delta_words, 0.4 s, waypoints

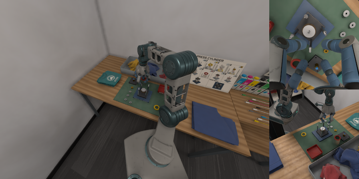R 60 534 561, -1 100 1, -88 -1 47, 50, tips 0 -35 157, 35 0 158, 0 34 158, -34 0 158. Base. Camera 732, 0 76 65, 100 0 0

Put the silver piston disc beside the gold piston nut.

R right 24 near 19 tipnear 1 ccw 4 open 1t500501501i500500500m500500500r500500500 B500500500
